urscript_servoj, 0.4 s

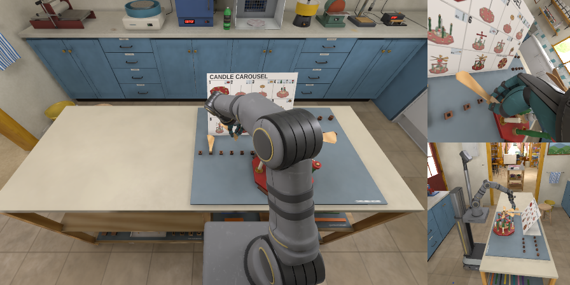R joints -14 28 8 95 -41 62 101, 509 72 156, -10 4 -99, 49 -87 -9, 7, tips 12 28 104, 20 48 105, 6 49 105. Torso joints 575. Base. Head 0 52. Camera 15 159 721, 62 0 -78, 0 -100 0
servoj([-0.2394, 0.4862, 0.1399, 1.6615, -0.7233, 1.0886, 1.7711])
rq_move(232)
set_thumb([0.012, 0.028, 0.104])
set_index([0.020, 0.048, 0.105])
set_middle([0.006, 0.049, 0.105])
set_torso([0.575])
set_base([0.000, 0.000, 0.0000])
set_head([0.0015, 0.9005])

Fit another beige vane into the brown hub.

servoj([-0.0528, 0.2174, 0.1781, 1.8565, -0.6300, 0.8759, 1.2426])
rq_move(255)
set_thumb([0.015, 0.041, 0.100])
set_index([0.019, 0.040, 0.102])
set_middle([0.005, 0.043, 0.102])
set_base([0.000, 0.000, -0.0001])
set_head([0.0001, 0.9001])
